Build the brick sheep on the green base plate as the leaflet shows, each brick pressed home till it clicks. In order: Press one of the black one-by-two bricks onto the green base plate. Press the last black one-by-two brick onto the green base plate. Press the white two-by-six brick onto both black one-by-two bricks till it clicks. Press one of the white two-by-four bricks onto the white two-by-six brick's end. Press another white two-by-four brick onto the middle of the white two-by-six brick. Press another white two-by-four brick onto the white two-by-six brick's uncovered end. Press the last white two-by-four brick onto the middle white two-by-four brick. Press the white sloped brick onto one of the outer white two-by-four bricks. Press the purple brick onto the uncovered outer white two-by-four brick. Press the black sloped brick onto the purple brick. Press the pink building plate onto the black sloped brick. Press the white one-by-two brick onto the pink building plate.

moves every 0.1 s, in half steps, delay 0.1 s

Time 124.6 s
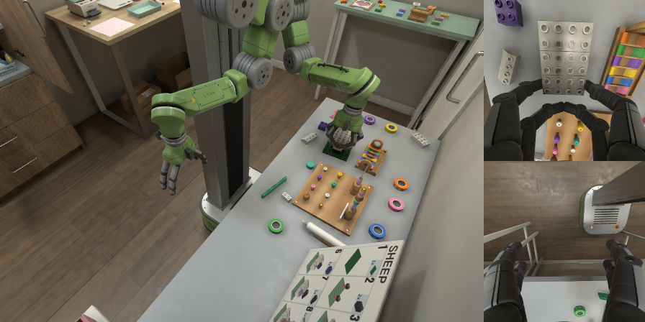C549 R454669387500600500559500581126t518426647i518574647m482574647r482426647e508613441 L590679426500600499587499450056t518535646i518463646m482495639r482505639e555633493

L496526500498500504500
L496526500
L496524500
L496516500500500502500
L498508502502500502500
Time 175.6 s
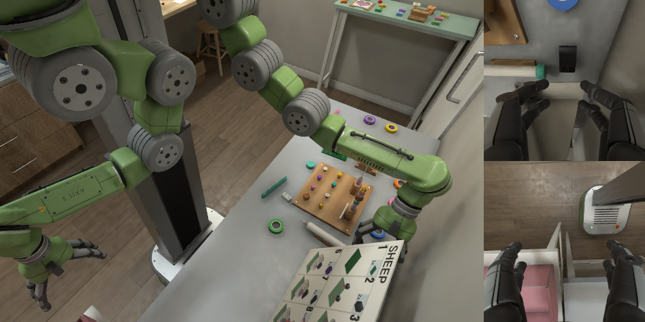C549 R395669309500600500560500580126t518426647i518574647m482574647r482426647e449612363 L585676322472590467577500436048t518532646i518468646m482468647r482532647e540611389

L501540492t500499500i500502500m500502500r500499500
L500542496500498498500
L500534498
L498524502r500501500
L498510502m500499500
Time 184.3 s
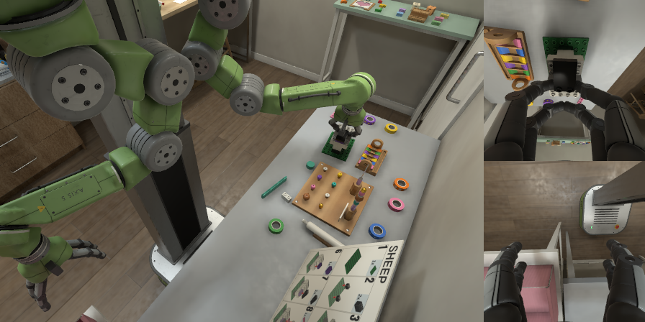C549 R394670309500600500560500580126t518426647i518574647m482574647r482426647e449612363 L593667434523590536414501551024t518520646i518479646m482495641r482505641e505622423

L494534495498500504500
L494534495498500504500
L496532496
L496524498504500502500
L498514500506500501500
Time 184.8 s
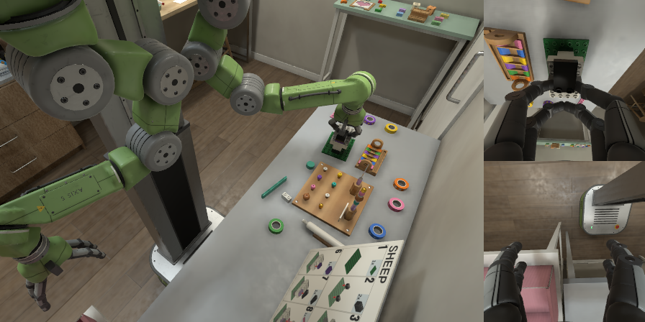C549 R394670309500600500560500580126t518426647i518574647m482574647r482426647e449612363 L593667434522591536414501551024t517519646i518479646m482495641r482505641e505622423

L500506500506502499500
L500500502
L500496502
L500492502
L500494500502498498500
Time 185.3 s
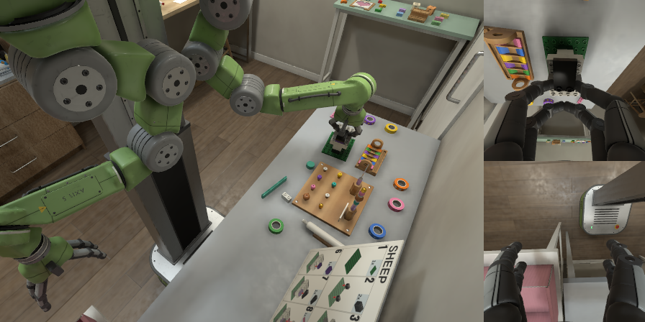C549 R395669309500600500560500580126t518426647i518574647m482574647r482426647e449612363 L594666434523590538414500552024t518520646i518479646m482495641r482505641e504622423

L498496500
hold
hold
L498500500
hold
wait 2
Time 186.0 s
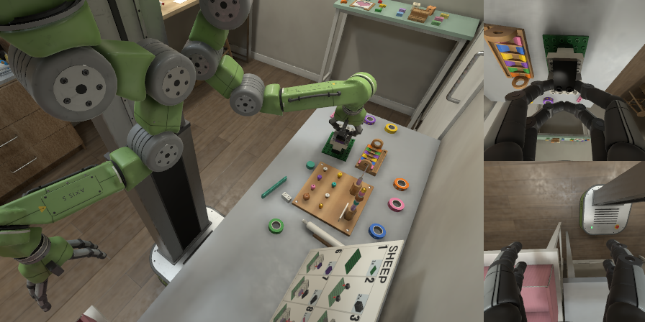C549 R395669309500600500560500580126t518426647i518574647m482574647r482426647e449612363 L593666434523589539414500551024t518520646i518479646m482495641r482505641e504622423

hold
L498500500500498500500
L498502500
hold
L498502500
hold
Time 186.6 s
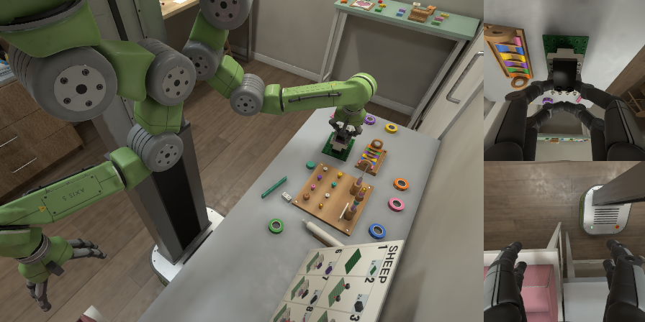C549 R395669309500600500560500580126t518426647i518574647m482574647r482426647e449612363 L593666434523589539413500550024t518520646i518479646m482495641r482505641e504622422

L498502502
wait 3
Li501548470
Li501548470
Li501548470
Li501548470
Li502548470
Li502548470
Li502548470
Li502548470
L498502500i502548470
L498504500i502548470
L498508500i502548470
L498512498500500502500i502548470
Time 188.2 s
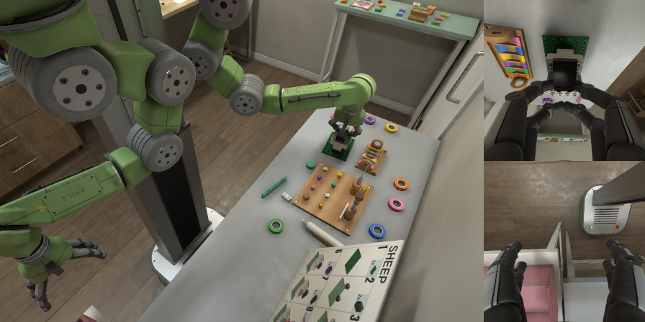C549 R395669309500600500560500580126t518426647i518574647m482574647r482426647e449612363 L593667434523589539413500550024t518520646i518479646m482495641r482505641e504622423

L498518498498500504500i502548470
L496522498496500504500i502548470
L496528496i502548470
L494532495498500504500
L495536493497500506500
